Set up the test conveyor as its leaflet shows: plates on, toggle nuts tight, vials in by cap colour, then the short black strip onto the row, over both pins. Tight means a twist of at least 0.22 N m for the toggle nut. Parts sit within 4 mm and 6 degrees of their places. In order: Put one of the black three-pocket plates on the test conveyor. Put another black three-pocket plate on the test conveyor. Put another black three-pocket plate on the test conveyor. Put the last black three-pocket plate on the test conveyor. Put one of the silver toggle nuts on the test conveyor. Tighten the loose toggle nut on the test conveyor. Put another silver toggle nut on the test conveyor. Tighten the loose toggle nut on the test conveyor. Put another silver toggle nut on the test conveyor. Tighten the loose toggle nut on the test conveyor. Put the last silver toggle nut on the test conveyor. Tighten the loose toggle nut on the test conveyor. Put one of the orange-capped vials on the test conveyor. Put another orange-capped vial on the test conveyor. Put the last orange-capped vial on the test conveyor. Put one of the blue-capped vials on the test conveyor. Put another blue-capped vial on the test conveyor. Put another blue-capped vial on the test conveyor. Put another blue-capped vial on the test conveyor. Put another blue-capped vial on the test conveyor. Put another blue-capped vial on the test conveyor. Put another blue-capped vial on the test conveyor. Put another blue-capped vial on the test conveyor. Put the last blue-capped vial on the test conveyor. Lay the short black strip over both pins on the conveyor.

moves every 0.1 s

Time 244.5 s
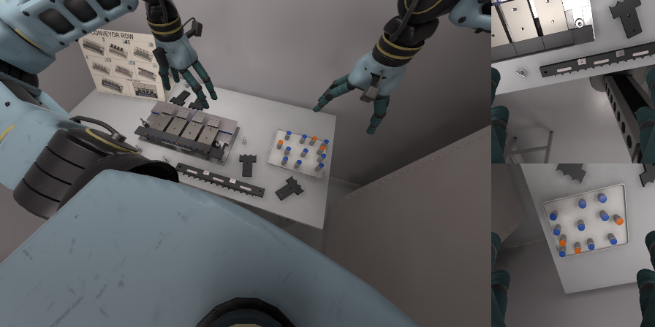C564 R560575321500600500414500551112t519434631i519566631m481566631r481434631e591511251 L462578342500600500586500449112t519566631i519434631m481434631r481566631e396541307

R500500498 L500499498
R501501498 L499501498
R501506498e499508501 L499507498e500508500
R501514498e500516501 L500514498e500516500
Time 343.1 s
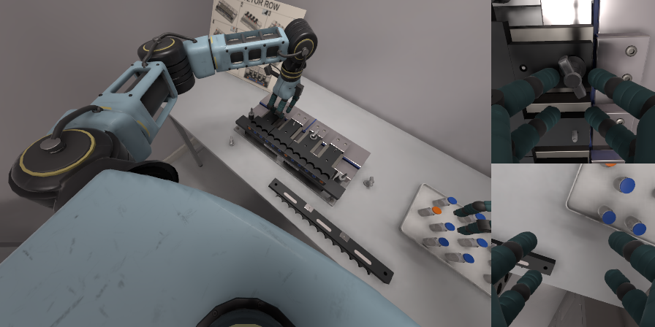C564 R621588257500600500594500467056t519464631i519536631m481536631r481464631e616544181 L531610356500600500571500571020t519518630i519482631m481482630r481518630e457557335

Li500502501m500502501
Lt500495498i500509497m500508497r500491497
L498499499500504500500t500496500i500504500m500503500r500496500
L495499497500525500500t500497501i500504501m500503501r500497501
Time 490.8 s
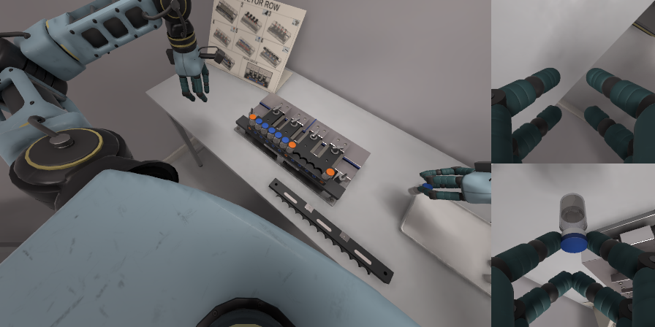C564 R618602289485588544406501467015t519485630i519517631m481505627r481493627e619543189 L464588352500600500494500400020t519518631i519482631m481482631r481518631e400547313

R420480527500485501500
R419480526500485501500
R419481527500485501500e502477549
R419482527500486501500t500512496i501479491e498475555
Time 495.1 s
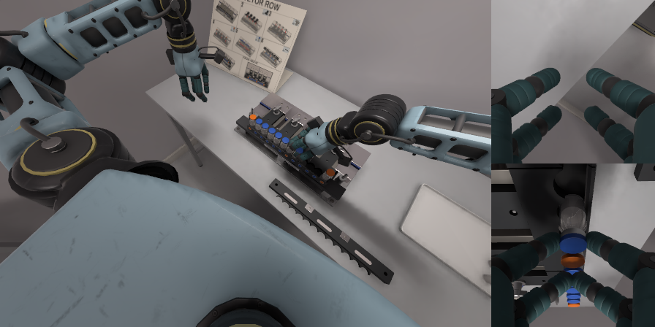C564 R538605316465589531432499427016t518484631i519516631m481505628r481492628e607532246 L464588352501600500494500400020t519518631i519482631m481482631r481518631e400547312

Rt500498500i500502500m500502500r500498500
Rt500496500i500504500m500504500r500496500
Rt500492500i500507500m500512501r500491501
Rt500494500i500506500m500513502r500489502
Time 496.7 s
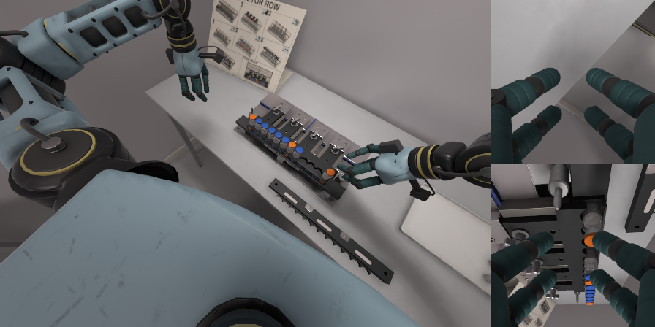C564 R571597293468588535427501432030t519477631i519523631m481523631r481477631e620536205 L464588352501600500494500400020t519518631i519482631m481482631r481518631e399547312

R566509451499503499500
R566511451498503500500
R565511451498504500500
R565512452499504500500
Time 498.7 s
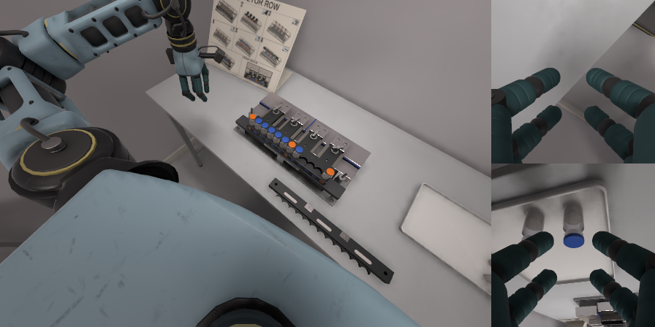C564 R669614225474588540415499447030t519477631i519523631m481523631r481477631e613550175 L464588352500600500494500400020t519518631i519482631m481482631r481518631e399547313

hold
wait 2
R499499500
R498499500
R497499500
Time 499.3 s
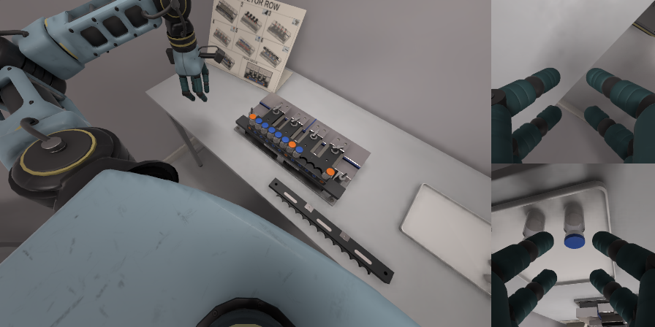C564 R669614225475588540415500447030t519477631i519523631m481523631r481477631e613550174 L464588352500600500494500400020t519518631i519482631m481482631r481518631e399547313

hold
hold
hold
R495502507
R490505514
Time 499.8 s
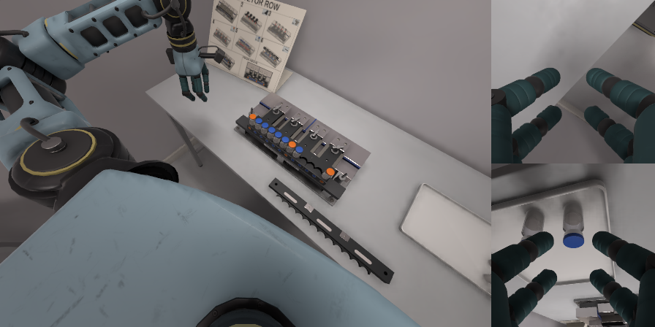C564 R668615225475588540415500447030t519477631i519523631m481523631r481477631e613550174 L464588352500600500494500400020t519518631i519482631m481482631r481518631e399547313

R488509517
R489510516
R492511511
R495511506
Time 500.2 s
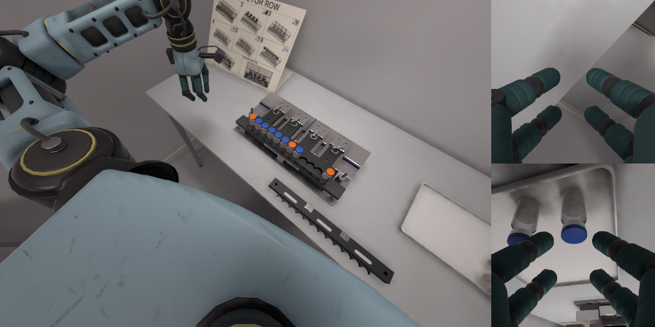C564 R665618231475588540415499447030t519477631i519523631m481523631r481477631e613551174 L464588352500600500494500400020t519518631i519482631m481482631r481518631e400547313

R497508501
hold
R499501499500500499500
hold
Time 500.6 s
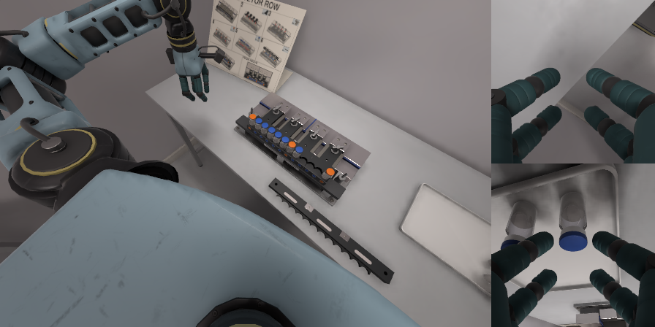C564 R664620231475588540415500447030t519477631i519523631m481523631r481477631e613551175 L464588352500600500494500400020t519518631i519482631m481482631r481518631e399547313

Rt500505500i500495500m500496500r500505500
hold
Rt500505500i500495500m500496500r500505500
Rt500505500i500495500m500496500r500505500
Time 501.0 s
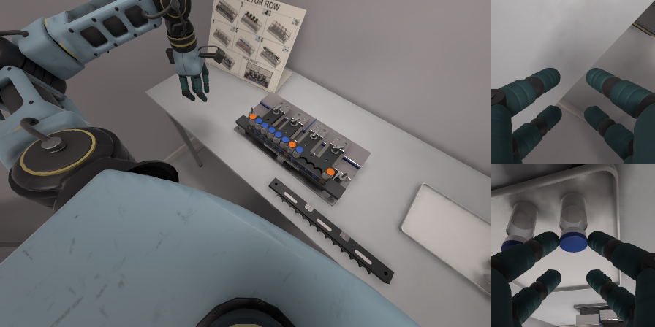C564 R664621231475588540415500447021t519482631i519519631m481519631r481482631e613551174 L464588352500600500494500400020t519518631i519482631m481482631r481518631e399547313

Ri500495500m500496500r500504500
Rt500501500i500499500m500498500r500501500
Rt500506498i500491497m500494498r500507498
Rt500511495i500483493m500487494r500514494
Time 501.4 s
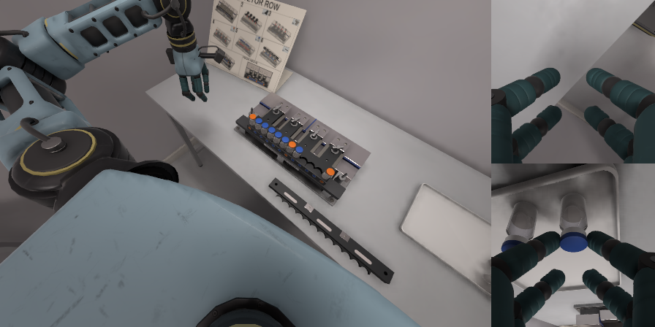C564 R664620231475588540415500447018t519483632i519518632m481515630r481486631e613551174 L464588352500600500494500400020t519518631i519482631m481482631r481518631e399547313

Rt500514494i500478490m500482492r500519491
Rr500514493
Rt500514495i500478490r500510495
hold
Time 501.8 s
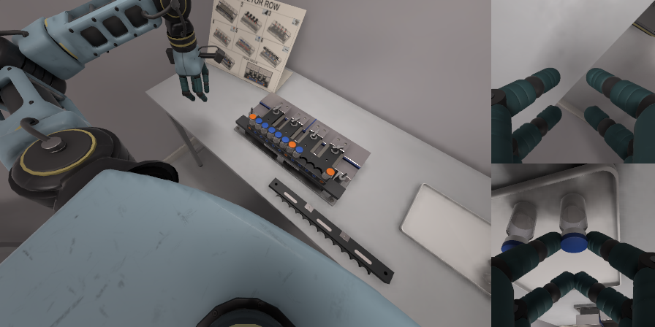C564 R664621231475588540415500447016t519485631i519517631m481507627r481495627e613551174 L464588352500600500494500400020t519518631i519482631m481482631r481518631e399547313

hold
R499483500
R495467502t500513495i500479491m500492496r500509496
R478460514500498500500
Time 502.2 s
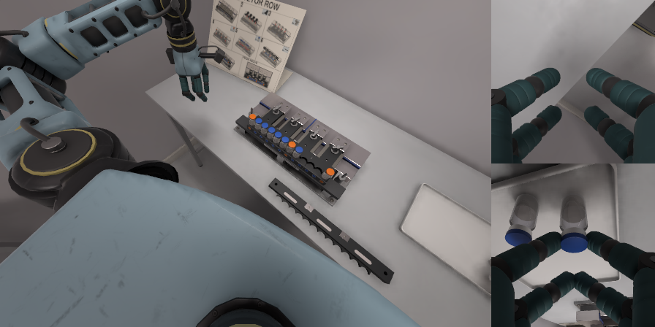C564 R664616232475588540415500447016t519485631i519517631m481507627r481495627e612551173 L464588352500600500494500400020t519518631i519482631m481482631r481518631e399547313

R458463526500497500500t500512495i500480492m500493497r500507496
R442471537500496500500i500481492
R434477543500496500500r500507497
R430481545500496501500t500511496
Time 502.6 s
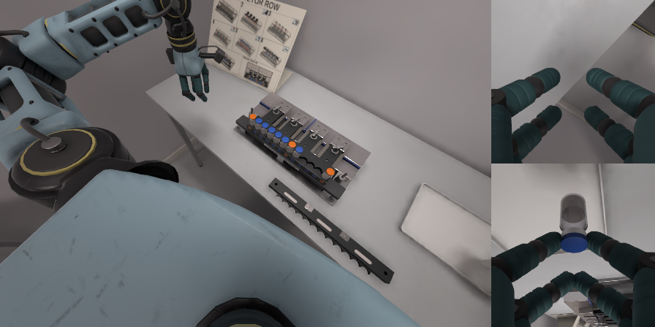C564 R647605243475589538417501444016t519485631i519517631m481507627r481495627e608552167 L464588353500600500494500400020t519518631i519482631m481482631r481518631e400547313

R429482546501495501500
R428483546501495502500
R428483546501495502500
R428484546500495501500i500482493m500494498r500506497
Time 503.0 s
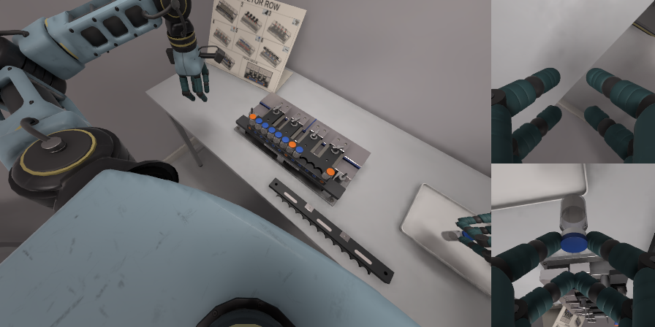C564 R623599259473589537420501440016t518485631i519517631m481507627r481495628e609551168 L464588353500600500494500400020t519518631i519482631m481482631r481518631e400547313

R429483545500495501500
R429484545500495501500i500483493m500495498r500505497
R429483546501495501500t500510497
R428484546501495501500i500484494r500505498e520478551
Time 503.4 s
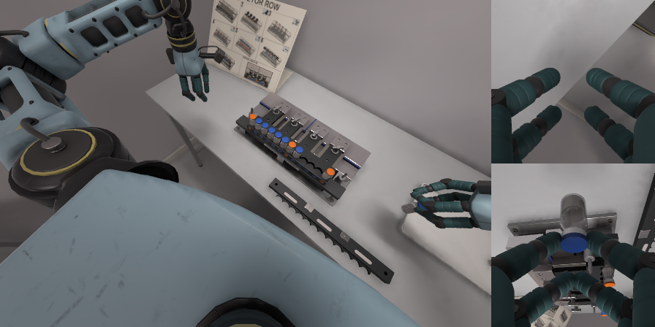C564 R599594275471589535424500436016t518485631i519517631m481507628r481495627e616547179 L464588352500600500494500400020t519518631i519482631m481482631r481518631e400547313

R428484545501496501500m500496498r500504498e517472560
R428485545501496501500t500510496i500485494
R429487545501496501500t500509497i500486495m500498499r500503499
R428490546501495501500t500508497i500487495r500502499
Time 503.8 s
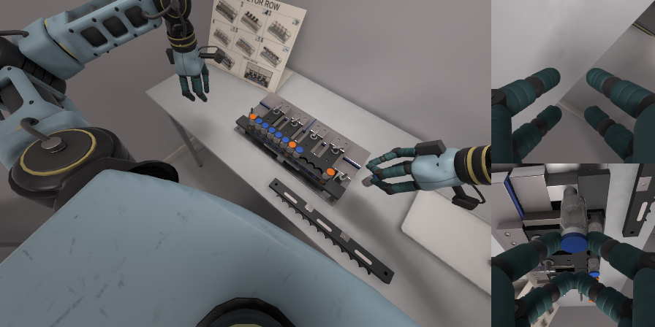C564 R575589291469589533427500432016t518485631i519517631m481507628r481494628e620537201 L464588352500600500494500400020t519518631i519482631m481482631r481518631e400547313

R428493545501495501500m500499499e489474581
R429497544501495501500e481478580
R435501541501496501500e476483572
R450512530t500509497i500486495m500497499r500503499
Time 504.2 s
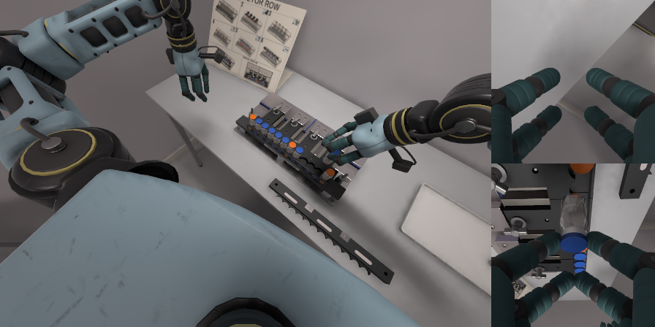C564 R551588306468589531431500428016t518485631i519517631m481508627r481494628e615528229 L464588352500600500494500400020t519518631i519482631m481482631r481518631e400547312

R469524518i500485494m500496498r500504498
R485531507501499501500t500510496
R495531502
R499522499m500496499
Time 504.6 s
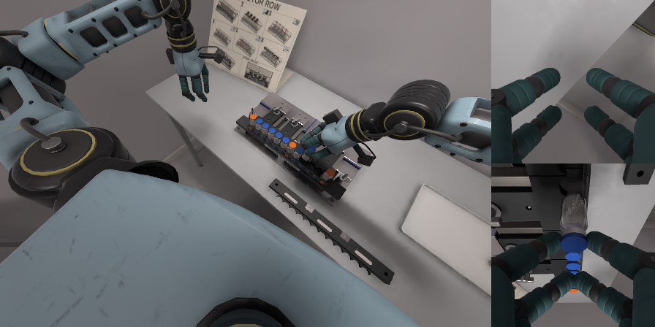C564 R543597311467589531432500427016t518485631i519517631m481507627r481495627e612531238 L464588352500600500494500400020t519518631i519482631m481482631r481518631e400547312

hold
Ri500483493m500495498r500505497
Ri500483494r500505498
Ri500484494
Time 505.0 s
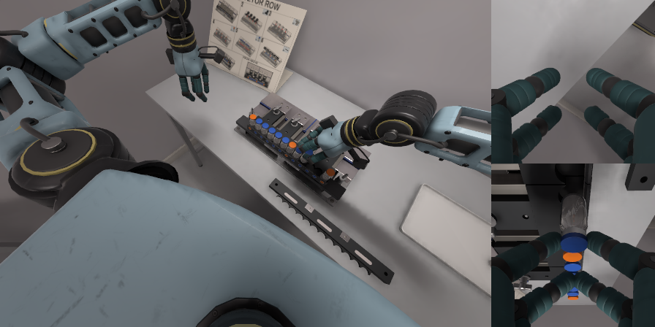C564 R543599311466589531432500427016t518485631i519517631m481507627r481495627e612532239 L464588352501600500494500400020t519518631i519482631m481482631r481518631e400547312

Rr500504498
hold
hold
R501500498
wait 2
R501499499
hold
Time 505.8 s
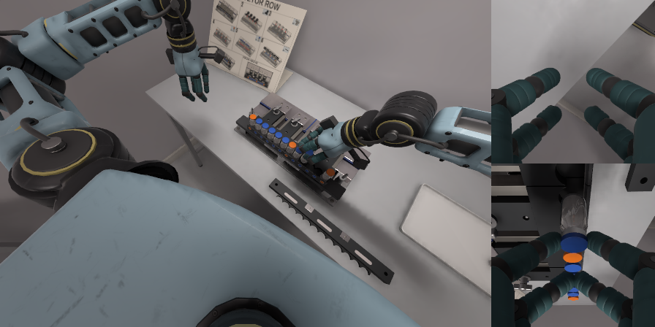C564 R543600311466589531432500427016t518485631i519517631m481507627r481495627e612532239 L464588352501600500494500400020t519518631i519482631m481482631r481518631e400547312

hold
R501501499
R501503499500500502500
R501504499
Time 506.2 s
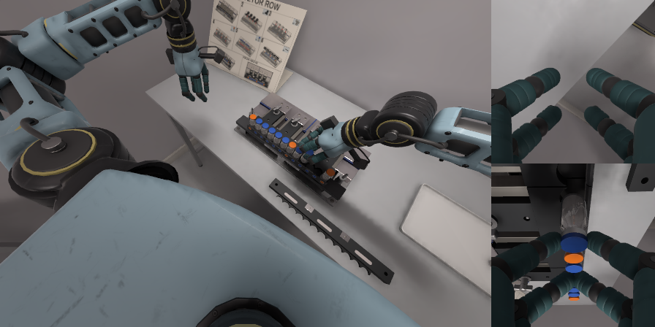C564 R543600311465589531432499427016t518485631i519517631m481507627r481495627e612532239 L464588352501600500494500400020t519518631i519482631m481482631r481518631e400547312

R501505499
R501506499
R500506499
R500506498
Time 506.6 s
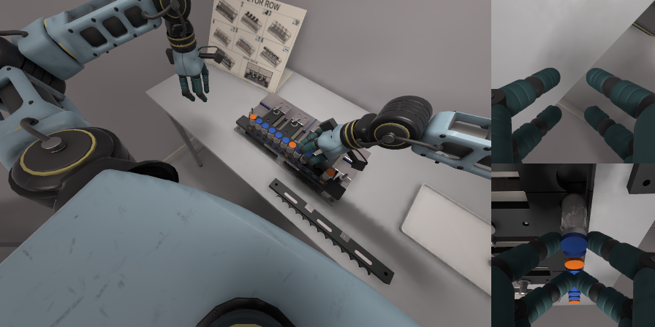C564 R543602311465588531432499427016t518485631i519517631m481507627r481495627e612534239 L464588352501600500494500400020t519518631i519482631m481482631r481518631e400547312

R500506498
R501506498
R501506499
R500504499
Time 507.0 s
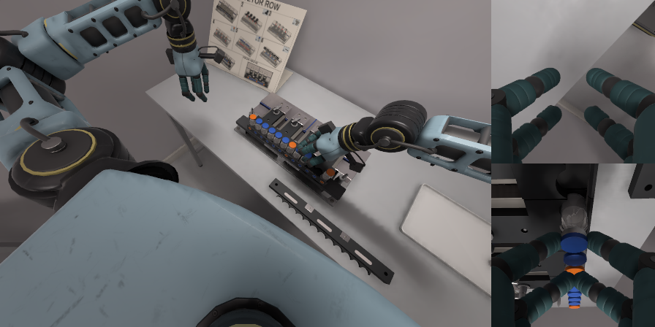C564 R544605311465588531432499427016t518485631i519517631m481507627r481495627e612535239 L464588352501600500494500400020t519518631i519482631m481482631r481518631e400547312

R500502499
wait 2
Rt500505498i500492497m500498499r500502499
Rt501500500i500499500m500499500r500499500
Rt500498500i500502500m500502500r500498500
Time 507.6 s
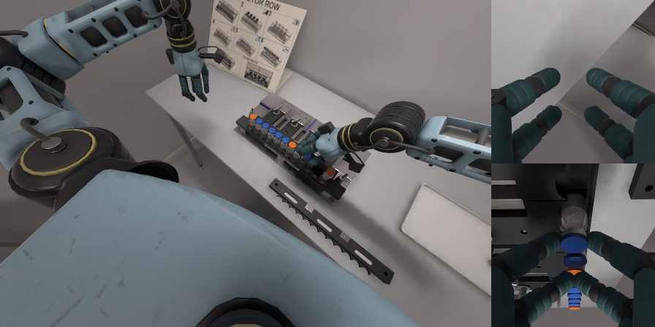C564 R544605311465588531432499427017t519484631i519518631m481507628r481494628e612535239 L464588352501600500494500400020t519518631i519482631m481482631r481518631e400547312

Rt500496500i500504500m500504500r500496500
Rt500492500i500507500m500510502r500489502
Rm500511503r500487503
R500500498t500496500i500502500m500510503r500489503
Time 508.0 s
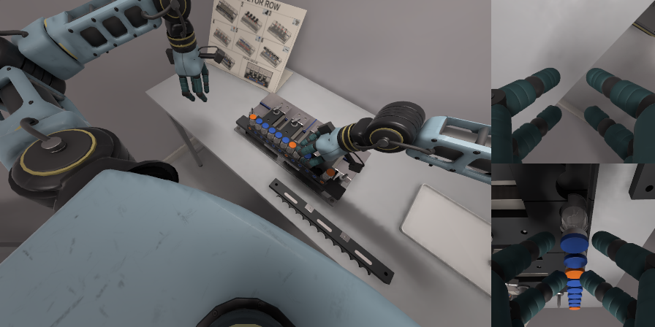C564 R544605311465588531432499427031t519477631i519524631m481515629r481485629e612535239 L464588352501600500494500400020t519518631i519482631m481482631r481518631e400547312

Rm500507502r500493502
R502492497t500501500
R505478495501501499500r500498500
R519472487501504499500m500502500r500498500
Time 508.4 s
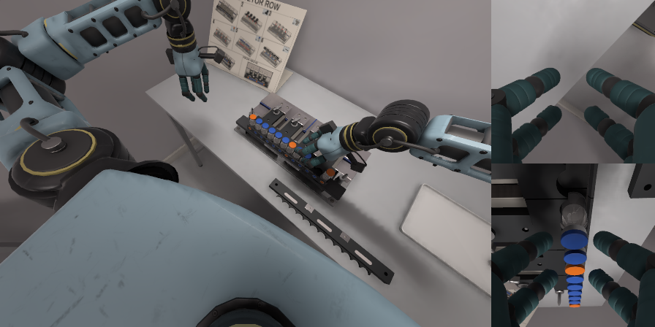C564 R544602311465588531432499427031t519477631i519524631m481522631r481478631e613534238 L464588352501600500494500400020t519518631i519482631m481482631r481518631e400547312

R541479474501507499500e518493452
R560490462500510500500e522503433
R570497455500512500500e520511420
R572501454499512500500e513518418
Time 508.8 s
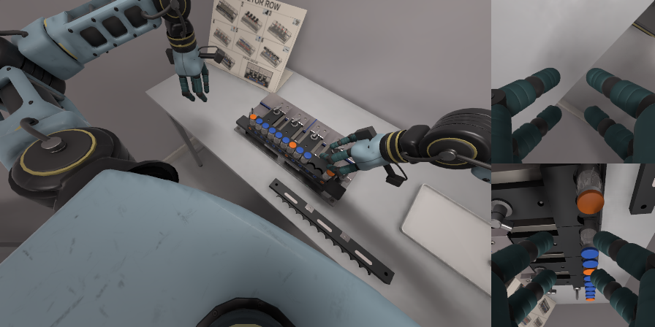C564 R562597301469588536424500434031t519477631i519524631m481523631r481477631e619534217 L464588352501600500494500400020t519518631i519482631m481482631r481518631e400547312

R572504454499512500500e504523419
R571507454499512500500
R572509455499513500500
R572511454499513499500
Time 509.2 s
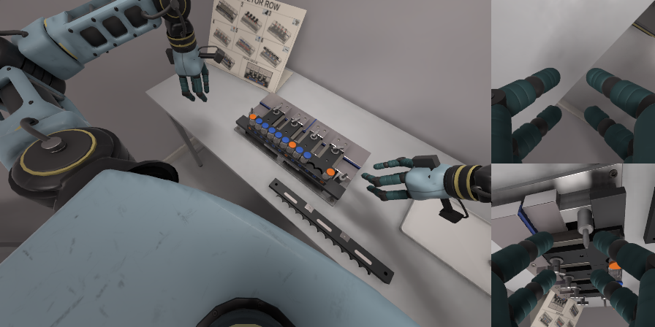C564 R587598286474588540416500446031t519477631i519524631m481523631r481477631e619543189 L464588352501600500494500400020t519518631i519482631m481482631r481518631e400547313

R572512454499513499500
R572513454499513499500
R572513454499513499500
R572513454499513499500e479517470
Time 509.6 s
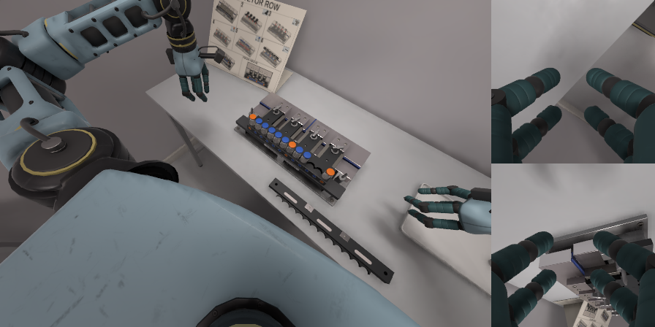C564 R612602271481588544408500460031t519477631i519524631m481523631r481477631e611550171 L464588352501600500494500400020t519518631i519482631m481482631r481518631e400547313

R572513454498512499500e483514477
R572513454499512500500e487510484
R572513454499513500500e492506491
R572512454499513499500e496505496
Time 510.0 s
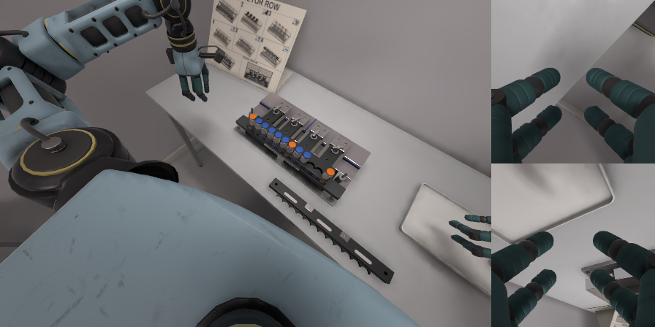C564 R637607256486588546404499473031t519477631i519524631m481523631r481477631e606554164 L464588353501600500494500400020t519518631i519482631m481482631r481518631e400547313

R572512454499513499500
R571512455499513499500
R570512456499513499500
R562511461499512498500
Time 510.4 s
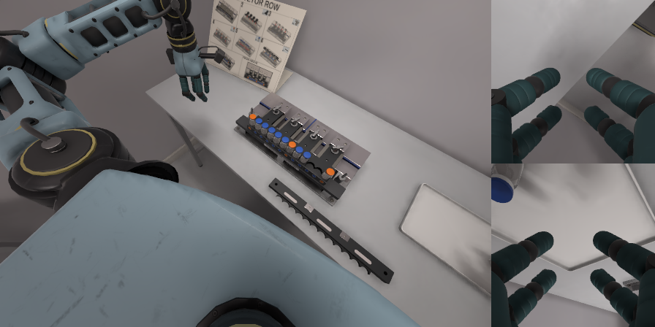C564 R662611241493588547401499488031t519477631i519524631m481523631r481477631e607554166 L464588353501600500494500400020t519518631i519482631m481482631r481518631e400547313

R548511469499509498500
R531508479499506498500
R516504489
hold
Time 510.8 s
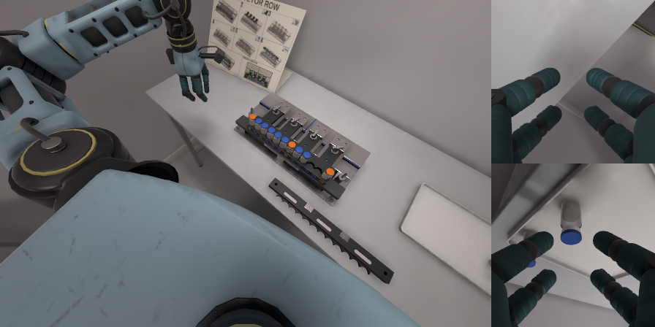C564 R675614233497588547400499496031t519477631i519524631m481523631r481477631e610552170 L464588352500600500494500400020t519518631i519482631m481482631r481518631e399547313

R501500498
hold
hold
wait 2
R497500500
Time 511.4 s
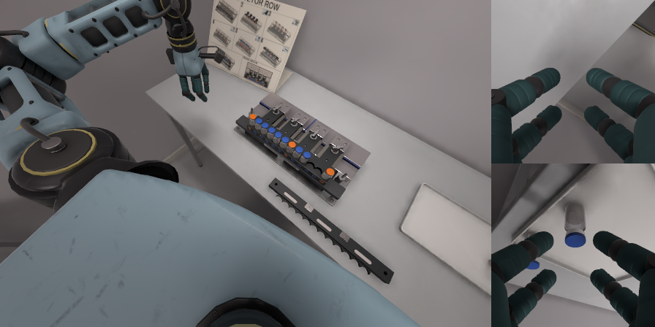C564 R676614233498588547400500496031t519477631i519524631m481523631r481477631e610552170 L464588352500600500494500400020t519518631i519482631m481482631r481518631e399547313

hold
hold
hold
R499502508
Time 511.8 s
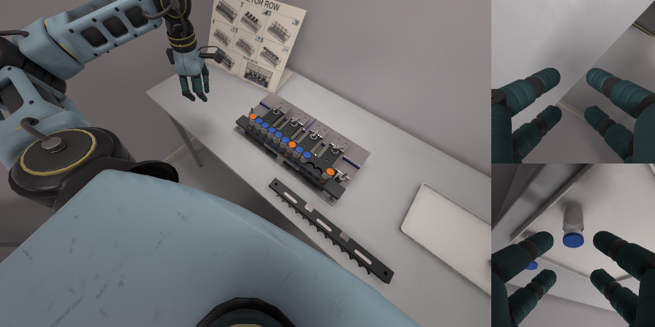C564 R675614233498588547400500496031t519477631i519524631m481523631r481477631e610552170 L464588352500600500494500400020t519518631i519482631m481482631r481518631e399547313

R499505515
R499509519
R499510518
R499511512
